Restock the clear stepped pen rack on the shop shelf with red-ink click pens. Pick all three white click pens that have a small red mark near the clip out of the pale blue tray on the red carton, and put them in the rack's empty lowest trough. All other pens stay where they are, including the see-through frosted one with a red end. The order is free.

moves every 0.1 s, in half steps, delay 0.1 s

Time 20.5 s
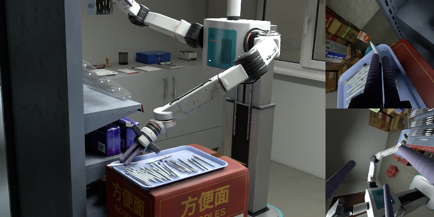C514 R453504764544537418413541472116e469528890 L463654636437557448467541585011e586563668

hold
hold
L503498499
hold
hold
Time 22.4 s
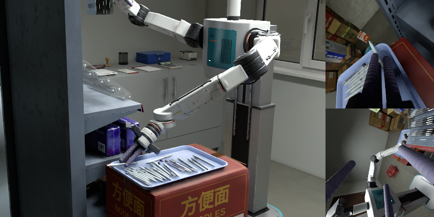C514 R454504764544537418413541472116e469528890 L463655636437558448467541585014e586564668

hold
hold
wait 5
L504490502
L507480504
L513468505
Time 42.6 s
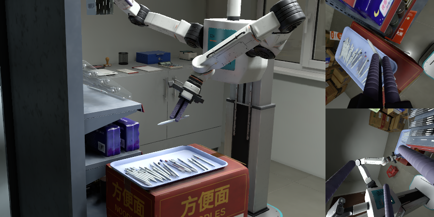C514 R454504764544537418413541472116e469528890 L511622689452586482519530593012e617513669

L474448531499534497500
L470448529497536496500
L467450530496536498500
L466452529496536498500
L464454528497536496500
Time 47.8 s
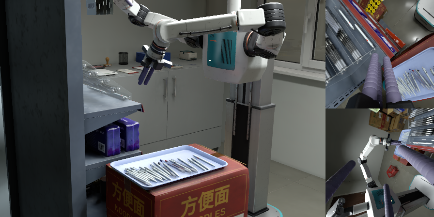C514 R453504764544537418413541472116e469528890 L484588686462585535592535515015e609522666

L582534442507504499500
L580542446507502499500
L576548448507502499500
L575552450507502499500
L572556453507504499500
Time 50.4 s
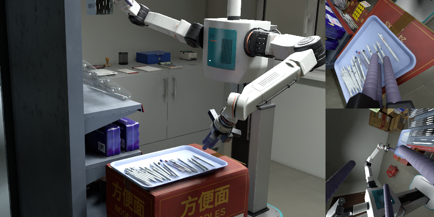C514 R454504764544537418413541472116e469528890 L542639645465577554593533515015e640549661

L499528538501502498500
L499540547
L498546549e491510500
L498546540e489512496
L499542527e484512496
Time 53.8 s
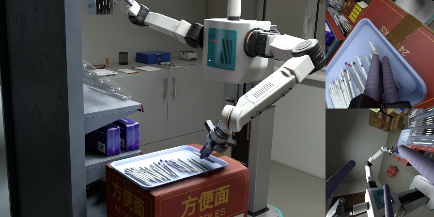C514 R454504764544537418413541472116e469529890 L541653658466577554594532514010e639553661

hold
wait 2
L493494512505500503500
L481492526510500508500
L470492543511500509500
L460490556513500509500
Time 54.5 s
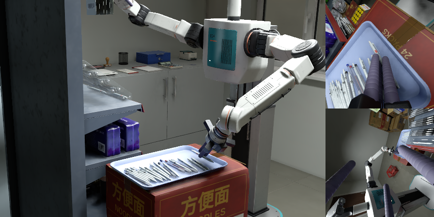C514 R454504764544537418413541472116e469529890 L539652662464573558593534516010e637554661

L455494562514500508500
L455498562512500507500
L464506549
L477508533501500503500
L489508519
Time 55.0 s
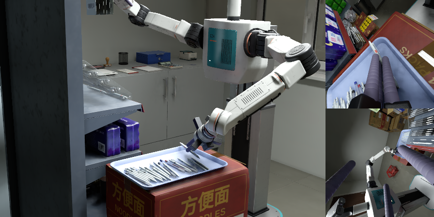C514 R454504764544537418413541472116e469528890 L527653676460565564591537519010e631557660

L498508508
hold
hold
L502500501
hold
L502502501
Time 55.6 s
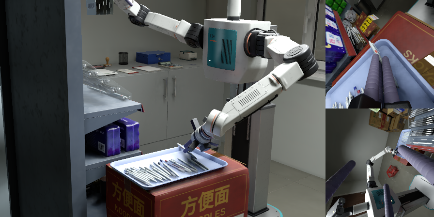C514 R454504764544537418413541472116e469529890 L526654678460565564591538519010e631558660

hold
hold
hold
hold
hold
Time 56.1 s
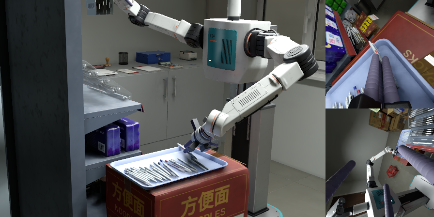C514 R454504764544537418413541472116e469529890 L526654678460565564591538519011e631558660

hold
hold
hold
hold
L502500501
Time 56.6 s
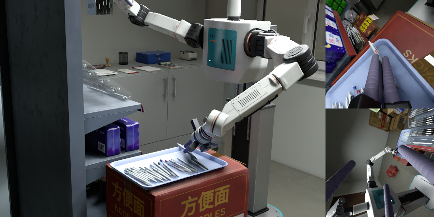C514 R454504764544537418413541472116e469529890 L526654678460565564591538519011e631558660

hold
L502500501500500500504
hold
L501502503
hold
hold
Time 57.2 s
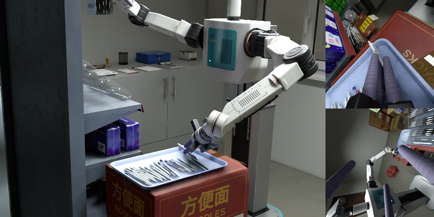C514 R454504764544537418413541472116e469529890 L526655678460565565591537519015e631559660

L502498501
L502500501
hold
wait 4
L502496501
hold
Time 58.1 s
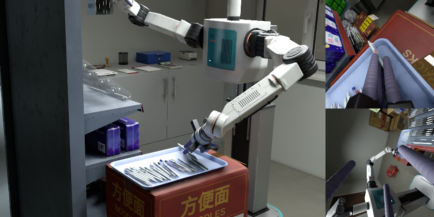C514 R454504764544537418413541472116e469529890 L526655678460565565591538519015e631558660

hold
L502498501500500500495
hold
hold
hold
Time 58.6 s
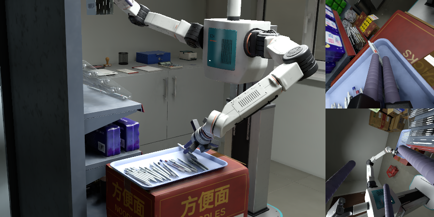C514 R454504764544537418413541472116e469529890 L526655678460565565591537519012e631558660

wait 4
L501490503
L500480504
L498468504
L494460506
L491456509
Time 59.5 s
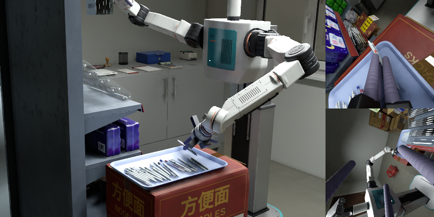C514 R454504764544537418413541472116e469529890 L526650678460565564591538519012e632557660

L491460511
L496474507
hold
hold
L500498500
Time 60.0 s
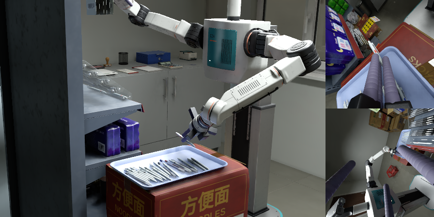C514 R454504764544537418413541472116e469529890 L524643680460565564591537519012e633554660

hold
hold
L486476513497498501500
L469452527493498501500
L457436536491498500500
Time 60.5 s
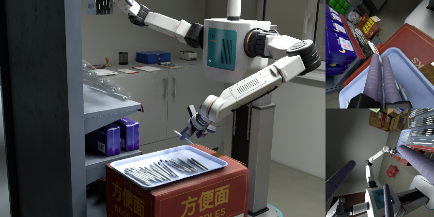C514 R454504763544537418413541472116e469529890 L520638683459566563591538519012e633551660

L448428540489498499500e473458499
L442426543489496499500e462454499
L439426544489496499500e456456501
L438430541488496500500e452454504
L437430540490496501500
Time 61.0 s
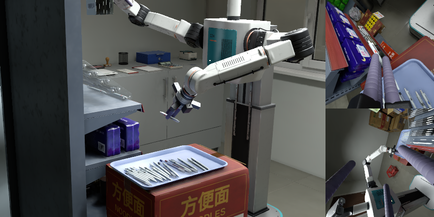C514 R454504764544537418413541472116e469528890 L504619694458573554590539518012e624539660

L434432541491498500500
L429436541489498499500
L426440539489496499500
L424442538489496499500
L422444537489496499500
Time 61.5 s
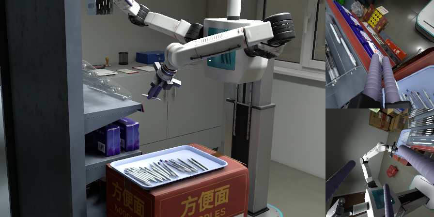C514 R454504764544537418413541472116e469528890 L483602705458579545591539516012e605526665

L421448536489496499500e413454539
L419454535489496499500e411458545
L415456533489496499500e411468549
L414460532489496499500e411476554
L417464530489496499500
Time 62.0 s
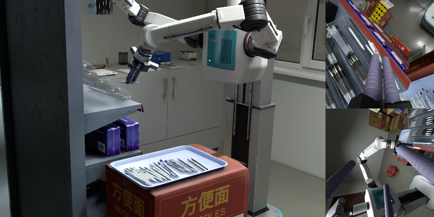C514 R453504764544537418413541472116e469528890 L459590715459584536591538515012e581515678

L429472525491496500500
L444478519493498501500
L470486509
hold
hold
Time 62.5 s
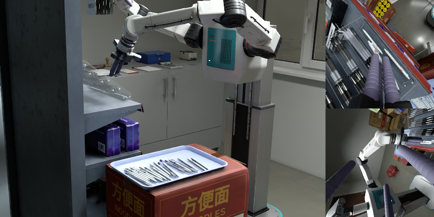C514 R453504764544537418413541472116e469528890 L446585719459586531591538514012e569513687

L505498498
L503498499500498500500
L502498501
L501512498496500498500
L497534494494498494500
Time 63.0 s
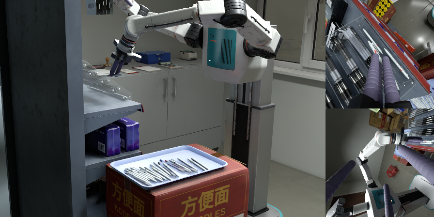C514 R453504764544537418413541472116e469528890 L446586719460587529591538515012e569513687

L493550492492496493500
L495552493492498493500
L497544494493498496500e473516515
L501532498e479514509
L504518497500500500500e489512503
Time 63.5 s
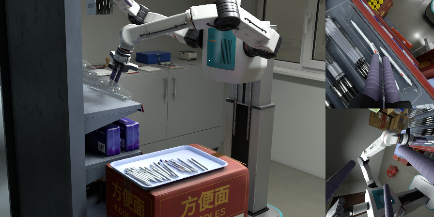C514 R453504764544537418413541472116e469528890 L444598718464590524593534515012e563516690

hold
hold
hold
hold
L502498501500500500504
hold
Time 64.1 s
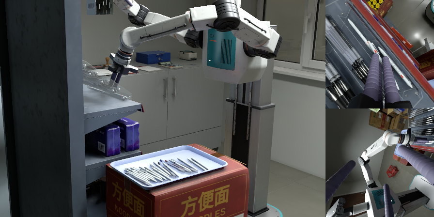C514 R453504764544537418413541472116e469528890 L444600717464590524593534515012e563517690

hold
hold
L506486501
L508470502
L514452508
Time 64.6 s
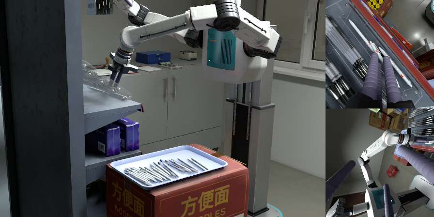C514 R453504764544537418413541472116e469528890 L444598717464590524593534515016e563517691

L525442516
L537440527
L554446539
L565454547
L569460549e543454501
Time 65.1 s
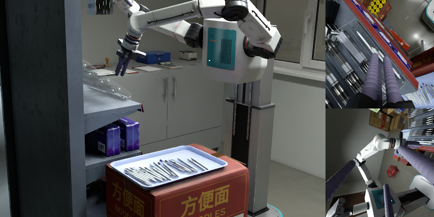C514 R454504764544537418413541472116e469528890 L456583726463590524593534515016e574504690

L568464551e543456505
L566468550e538464505
L560472544e535472503
L550474537e528476504
L535482524
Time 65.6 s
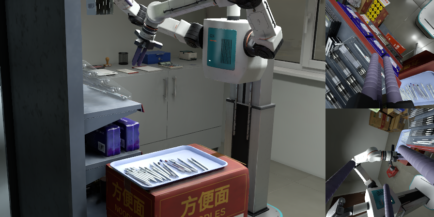C514 R454504764544537418413541472116e469528890 L472575739463590524593534515016e586493691

L517492511
hold
hold
hold
hold
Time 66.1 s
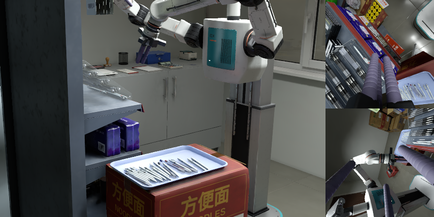C514 R453504764544537418413541472116e469528890 L474574740464590524593533515016e587492691

L505498498
L505498498
L505498498
hold
hold
L509494505500500500540
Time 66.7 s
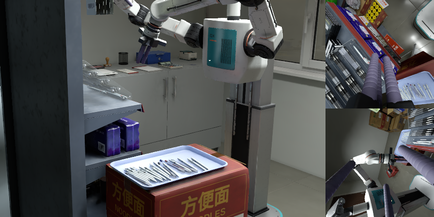C514 R453504764544537418413541472116e469528890 L474574740464590524593533515016e587492691

L516490509500500500540
L516490509500500500540
L512494507500500500540
L507496504500500500540
L504496500500500500537
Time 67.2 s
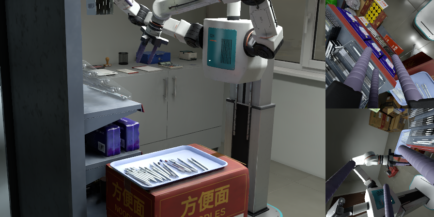C514 R454504764544537418413541472116e469528890 L477572742464590524593533515063e589491691

L503498499
hold
hold
hold
hold
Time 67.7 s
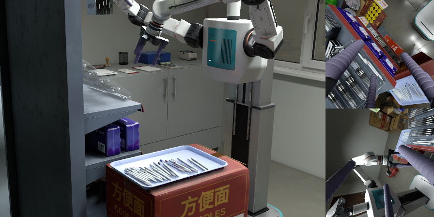C514 R454504764544537418413541472116e469528890 L477572742464590524593533515100e589491691

hold
hold
hold
hold
hold
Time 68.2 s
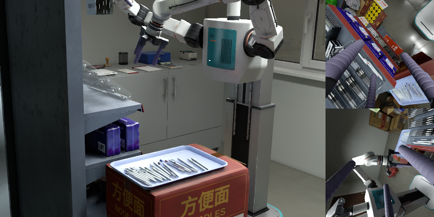C514 R454504764544537418413541472116e469528890 L477572742464590524593533515100e589491691

done
